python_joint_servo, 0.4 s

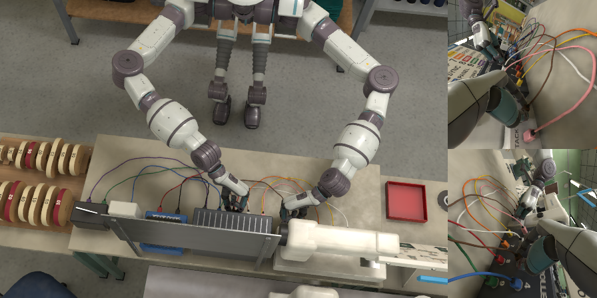R joints 136 26 -101 81 89 -31 -35, 958 63 125, 62 0 -78, 11 99 9, 0, tips 20 44 153, 33 71 156, 8 56 78. L joints 128 51 -96 77 127 -39 -88, 958 279 53, 58 -5 -81, -9 99 -13, 1, tips 22 -42 153, 29 -71 155, 9 -56 79. Torso joints 274. Base. Camera 1467 73 1757, -42 -4 -91, -13 99 1
right.servo_j([2.381, 0.453, -1.761, 1.415, 1.552, -0.538, -0.609])
right.gripper.move(0.000)
right.move_thumb(0.020, 0.044, 0.153)
right.move_index(0.033, 0.071, 0.156)
right.move_middle(0.008, 0.056, 0.078)
left.servo_j([2.229, 0.896, -1.681, 1.337, 2.221, -0.673, -1.542])
left.gripper.move(0.001)
left.move_thumb(0.022, -0.042, 0.153)
left.move_index(0.029, -0.071, 0.155)
left.move_middle(0.009, -0.056, 0.079)
torso.move(0.274)
base.move(0.000, 0.000, 0.000)

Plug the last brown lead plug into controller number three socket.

right.servo_j([2.368, 0.445, -1.756, 1.390, 1.566, -0.535, -0.636])
right.move_thumb(0.026, 0.070, 0.144)
right.move_index(0.029, 0.045, 0.145)
right.move_middle(0.008, 0.056, 0.079)
left.servo_j([2.217, 0.882, -1.673, 1.309, 2.229, -0.677, -1.562])
left.gripper.move(0.000)
left.move_thumb(0.024, -0.066, 0.145)
left.move_index(0.029, -0.049, 0.146)
